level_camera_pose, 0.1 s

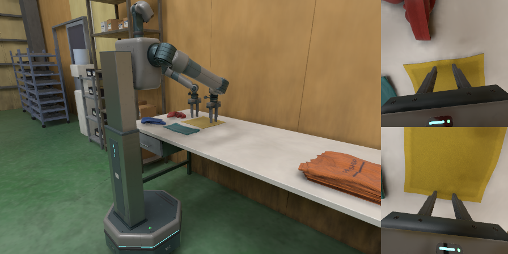R 192 519 1842, 1 100 0, 75 -1 66, 49. L 36 518 2019, 0 100 1, 75 0 66, 49. Base. Camera 1356, 0 30 96, 100 1 0
R548630711501600500575499566049 L509629755500600501575500566049 B500500500

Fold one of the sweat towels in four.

R548631710 L509631755
